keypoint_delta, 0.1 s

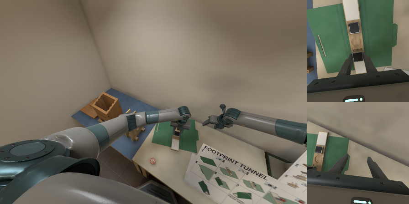R 432 696 420, 2 94 34, 97 7 -24, 76. L 184 754 386, 0 100 0, 97 0 -23, 40. Base. Camera 812, 0 72 70, 100 0 0

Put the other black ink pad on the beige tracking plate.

R499500500 L500513500464501512541501494 B500500500
